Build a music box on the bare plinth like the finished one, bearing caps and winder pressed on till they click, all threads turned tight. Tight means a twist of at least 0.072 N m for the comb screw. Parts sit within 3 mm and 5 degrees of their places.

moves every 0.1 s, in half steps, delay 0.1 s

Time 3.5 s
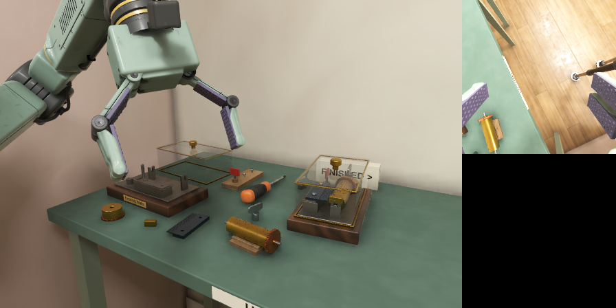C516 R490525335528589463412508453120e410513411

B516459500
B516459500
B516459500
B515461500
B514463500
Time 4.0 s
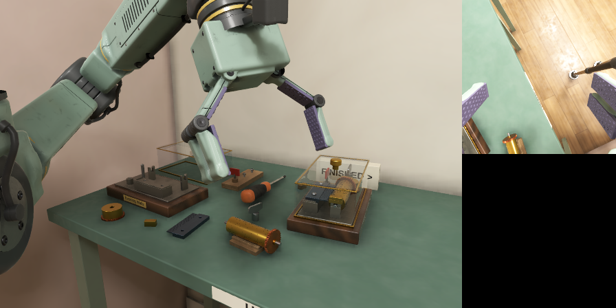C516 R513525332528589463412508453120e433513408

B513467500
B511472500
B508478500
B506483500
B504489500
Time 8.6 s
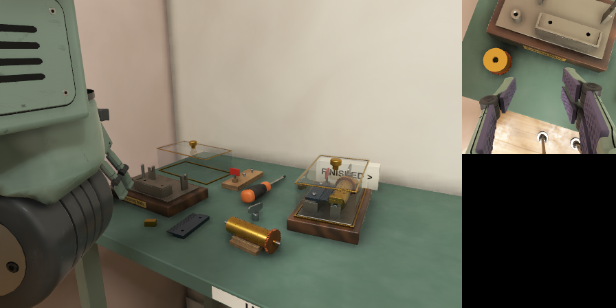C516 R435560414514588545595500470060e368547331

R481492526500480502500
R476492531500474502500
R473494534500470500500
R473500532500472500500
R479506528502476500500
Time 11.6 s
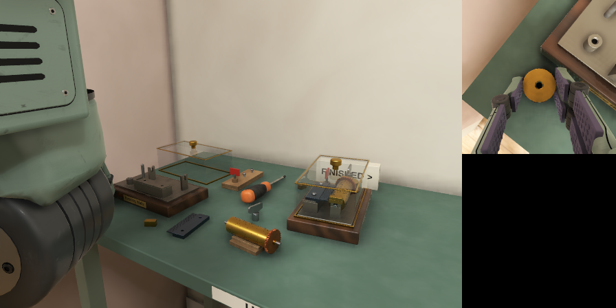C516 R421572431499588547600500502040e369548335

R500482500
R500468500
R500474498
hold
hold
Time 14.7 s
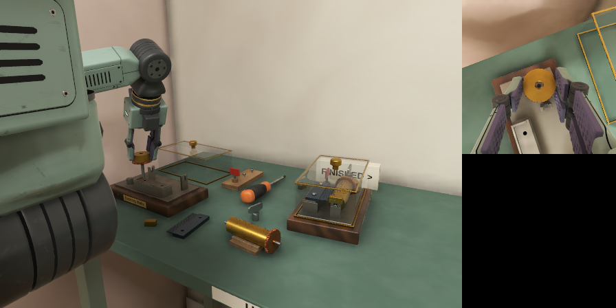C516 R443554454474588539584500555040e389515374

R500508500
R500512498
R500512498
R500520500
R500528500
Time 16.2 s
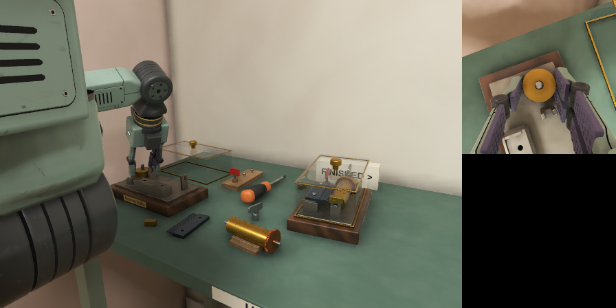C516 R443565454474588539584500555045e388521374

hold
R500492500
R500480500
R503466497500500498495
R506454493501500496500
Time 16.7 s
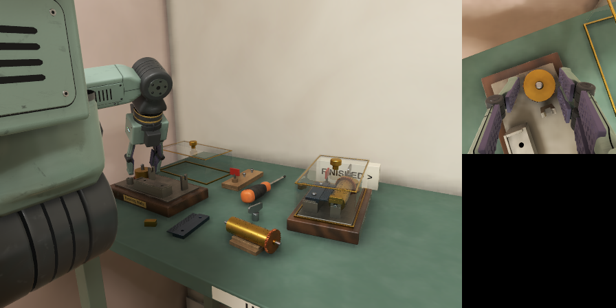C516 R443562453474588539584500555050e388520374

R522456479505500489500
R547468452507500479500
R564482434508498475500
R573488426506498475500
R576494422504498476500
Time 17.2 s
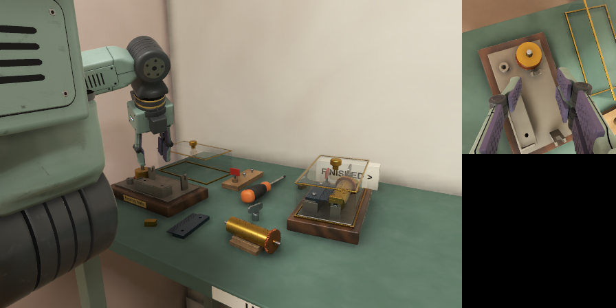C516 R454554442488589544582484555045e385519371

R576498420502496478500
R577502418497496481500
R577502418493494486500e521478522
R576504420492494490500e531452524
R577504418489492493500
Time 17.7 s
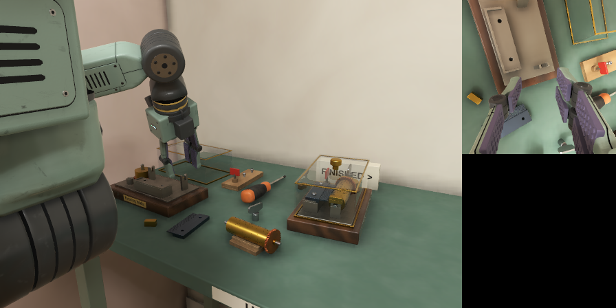C516 R474553421501590544576471558045e387520373

R576508420486492497500
R577510418484492500500
R574512420482492506500
R572514419479490509500
R572518421477490511500
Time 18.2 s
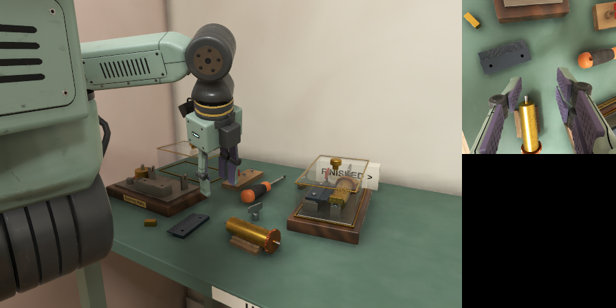C516 R494555399497595532571479567045e404508386

R566522426476490514500
R552524443480490513500
R532524465485494509500
R514518485493496504500
R503508495496498501500
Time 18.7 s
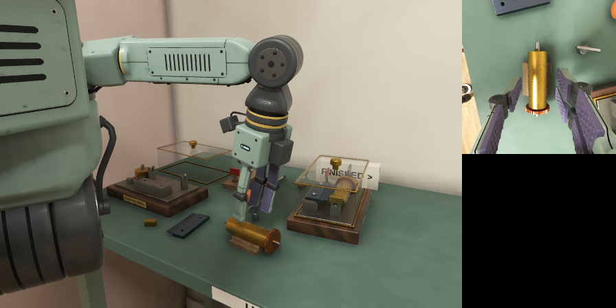C516 R508562384484598515566499575045e430502398

R500502498
hold
hold
R500518500e503514505
R500534500e502524509
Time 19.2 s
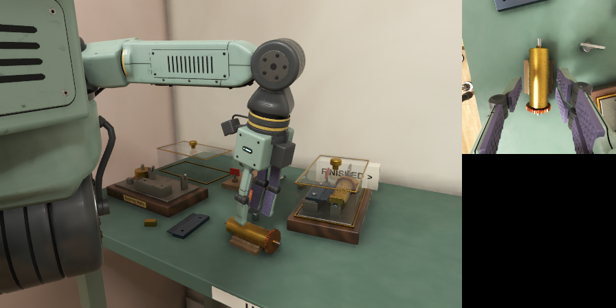C516 R508563384485598514566500575045e430503398

R500542500
R500538502
R500522500
R500508500
hold
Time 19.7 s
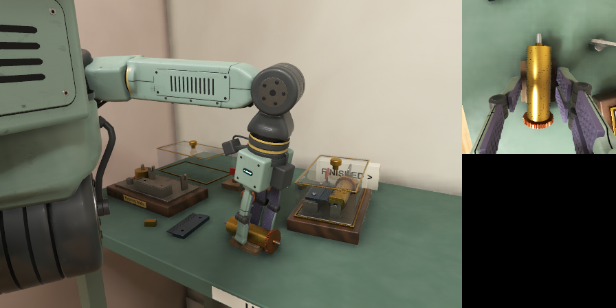C516 R508571384485598514566500575045e430507399

R500500500500500500460
R500500500500500500460
R500498500500500500460
R500498500500500500462
R500500500
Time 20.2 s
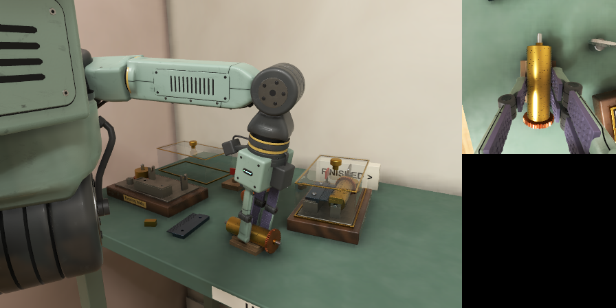C516 R508571384485598514566500575030e430507399

hold
hold
hold
R500496500
R500482500
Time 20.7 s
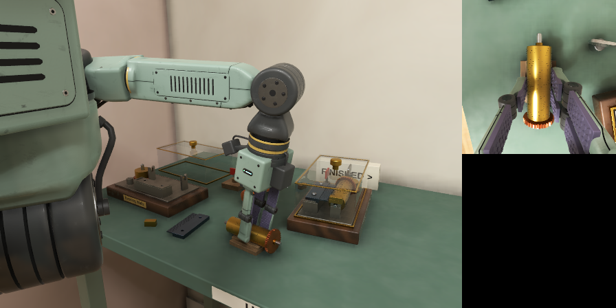C516 R508571384485598514566500575029e430507399

R500470500
R500476500
R500490500
R500498500
hold
R500498500500502500500
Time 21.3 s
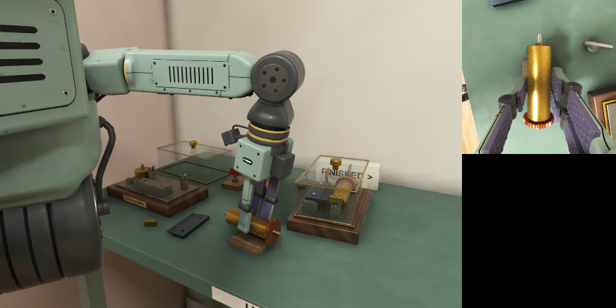C516 R508566384485598514566500575029e430505399

R498492501502508500500
R494482507504518499500
R487472517506534500500
R480466528508550500500
R472466536508560502500
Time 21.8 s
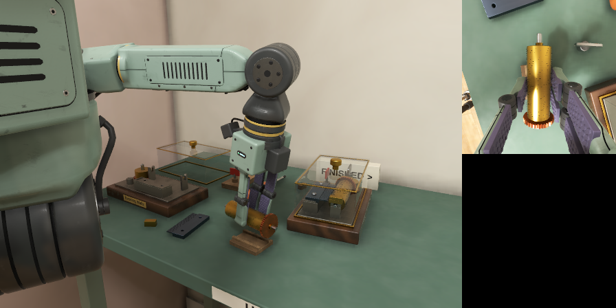C516 R506563386487597518576498565029e427504397

R466468543510564502500e428494465
R461472546509566506500e425494460
R461474546510566509500
R463476548508568510500
R460478550507566512500
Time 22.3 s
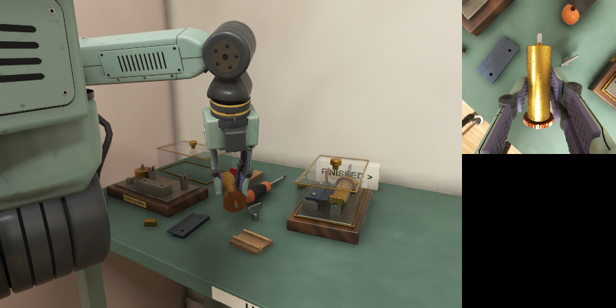C516 R497555397499595531599498511029e409506389

R459480549507566514500
R461484548505566514500
R460486552504568516500
R459486549502566515500
R459486547500566515500
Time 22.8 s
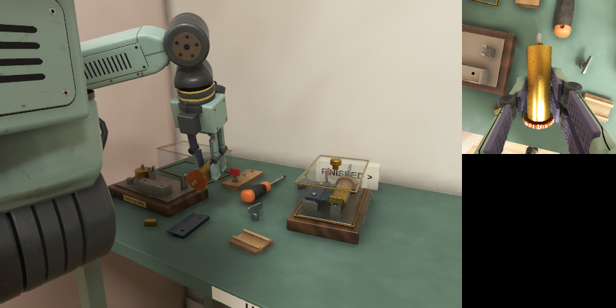C516 R487550411508594533587510452029e395516381

R459490547500566515500e473512475
R458492551498568514500e476496473
R459494549497568514500
R461496548495566511500
R459500549495568511500
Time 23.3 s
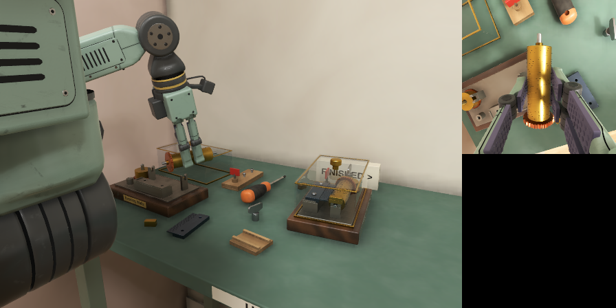C516 R474547425514596523536517408029e389521375

R459504547493568511500e502492500
R460508545490566508500e505486503
R460514543488566505500e510486509
R465522541487566503500e514486512
R473532534485564500500e517476513
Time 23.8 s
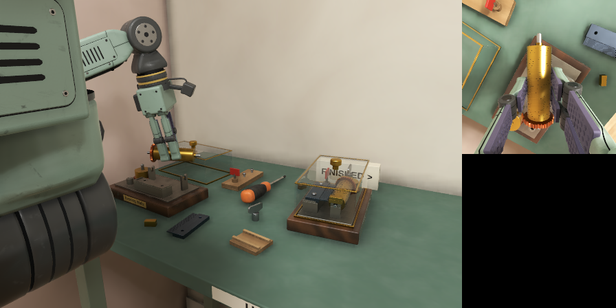C516 R464549436517598506482510402029e390520377

R480536524486556498500e517490515
R489530512490540498500e515496514
R497522503494526499500e507488504
R498510500498512500500e504486501
R500500500500504500500
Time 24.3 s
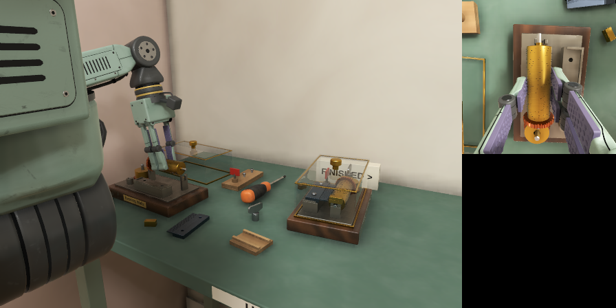C516 R460557442517598488441500419029e394516380

hold
hold
R500504500
R500510500
R500512500
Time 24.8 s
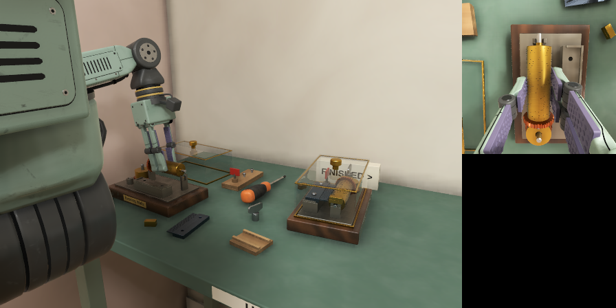C516 R460558442517598487440500420029e394516380

R500512498500498500500
R500514498
R500514500
R500512502
R500510500
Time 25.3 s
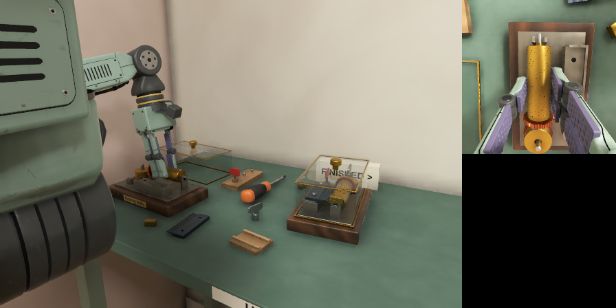C516 R460562442517598487440500420029e393518380

R500506500
hold
hold
R500502500500500500510
hold
hold
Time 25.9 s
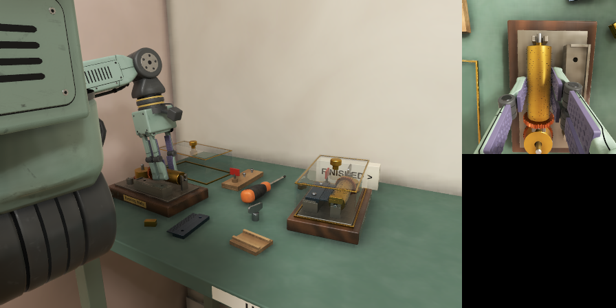C516 R460563442517598488441500420032e393518380

hold
hold
hold
R500492500
R500480500
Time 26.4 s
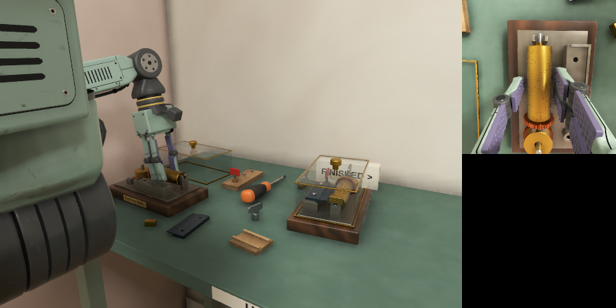C516 R460563442517598487441500420039e393518380

R504466501504500501500
R512460501510500501500
R534462505523502500500
R564470510537502501500
R590478513543504503500
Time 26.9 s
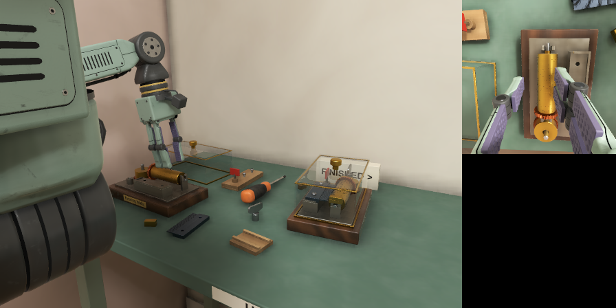C516 R467553443516599503440513421039e394513379

R604484512541504500500
R606490513533506498500
R606496513523506498500
R610500514515508500500
R609502511504508499500
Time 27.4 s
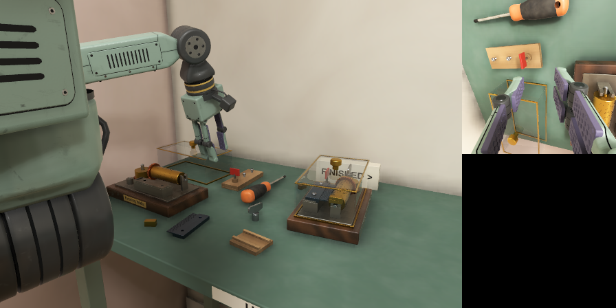C516 R492551446517595528436532430039e402508385

R609504509495508497500
R609510509485510494500
R605516508477512494500
R604520506467512494500
R600524505459512492500
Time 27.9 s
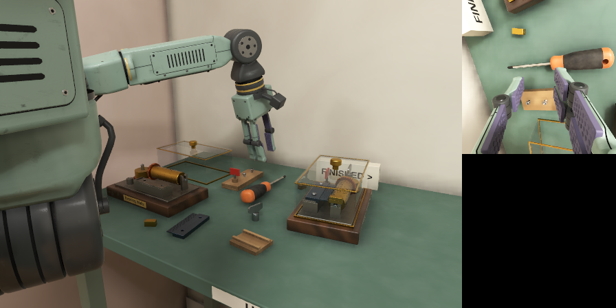C516 R524554449522597510430523432039e432511401

R590530504455512491500
R571538504455512489500
R555544504457510489500
R532540502465508491500
R516528500477506494500
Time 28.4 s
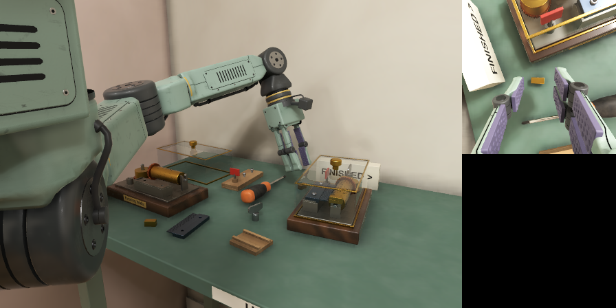C516 R541563449529592472425504434039e455521406

R504516499488502497500
hold
hold
R500500502
R500500502500500500500
R500500500
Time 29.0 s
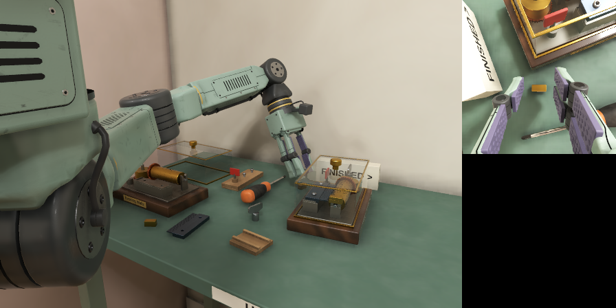C516 R542566449530588464424500435039e462525406

R500508500
R500520500
R500530502
R500534500
R498526500
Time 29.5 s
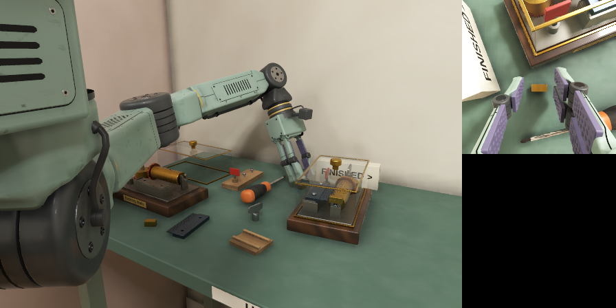C516 R542569449530588464424500435039e462527406

R498512500
hold
R502500500500500500460
hold
hold
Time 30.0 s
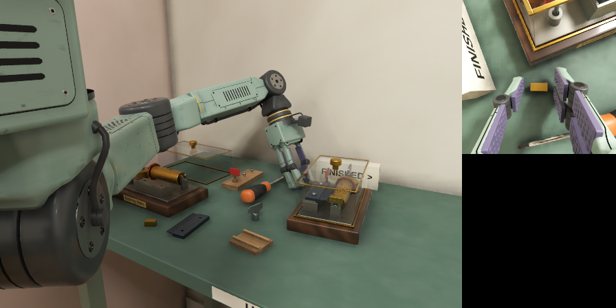C516 R542573449530588464424500435037e461529407

hold
hold
hold
hold
hold
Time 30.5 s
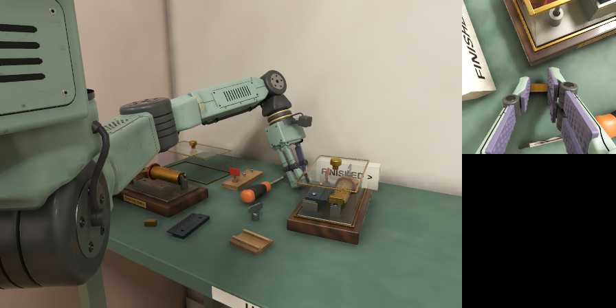C516 R542573449530588464424500435022e461529407

R500496500
R500482500
R500468500
R498476500
R498492500
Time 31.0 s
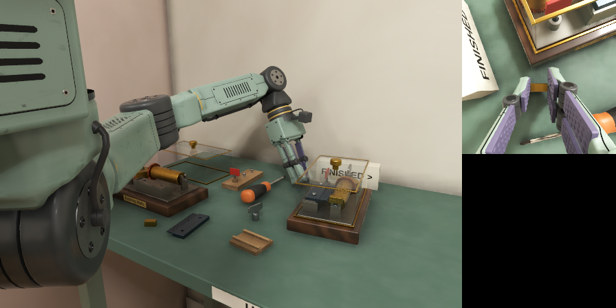C516 R542569449530588464424500435022e462527406

R500500500
hold
R500498500502500500500
R498492501506498501500
R491482502514496503500
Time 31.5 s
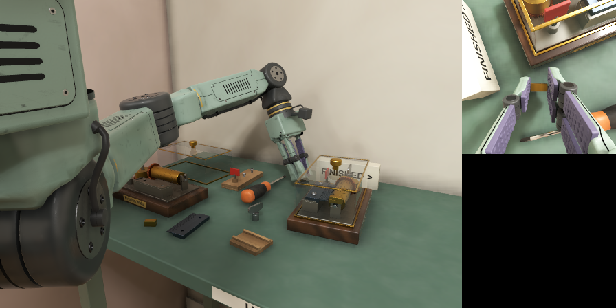C516 R542568449530588464424500435022e462526406

R470470503527494507500
R447464505539492510500
R424462506547490512500
R408466503549488510500
R396472504545488509500
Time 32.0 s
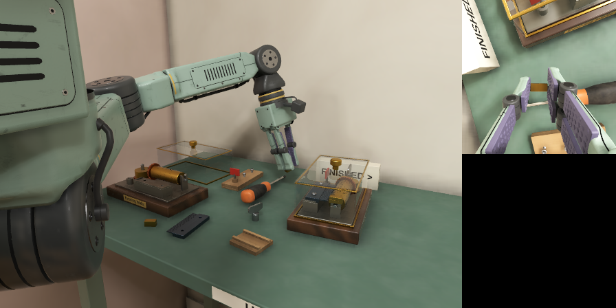C516 R529560450524597498428516432022e436514403

R392476503535490507500
R390480503526490504500
R388482502518490501500
R390484501509492498500
R390488501501494496500
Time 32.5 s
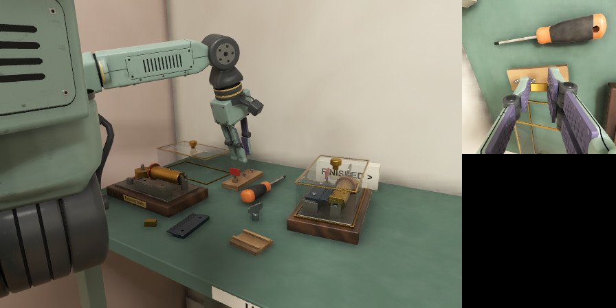C516 R503554451519595526434532432022e413509392

R388492500489494495500
R388492500479496493500
R393496500471498491500
R399498499466498489500
R406500497460500488500
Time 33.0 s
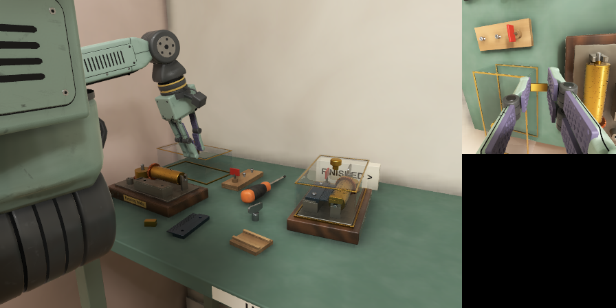C516 R471552451525596513439526425022e393515379

R414502497458502487500
R424508499456502487500
R436512498459502490500e521506522
R459514498468502494500e520498518
R478510498480502497500e515496512
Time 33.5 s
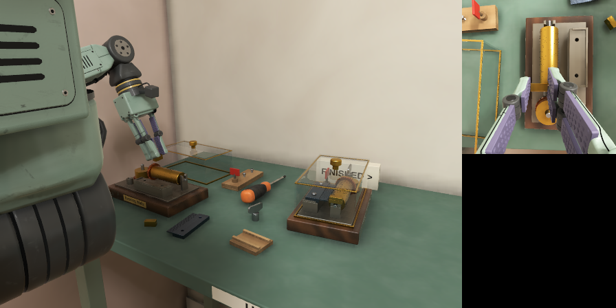C516 R450553450537590478440504420022e396518382

R492508500e509494506
R500504500498500500500
hold
hold
R500506502
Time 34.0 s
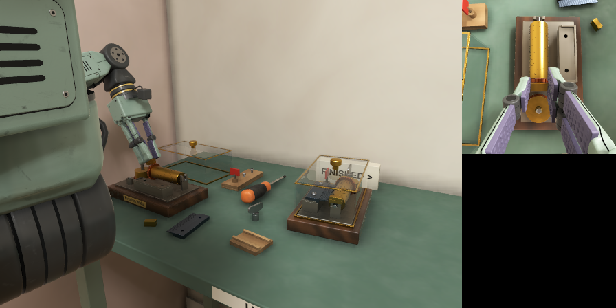C516 R449555450538588472440500420022e397518383

R500510502
R500510500
R500506500
R500504500
hold
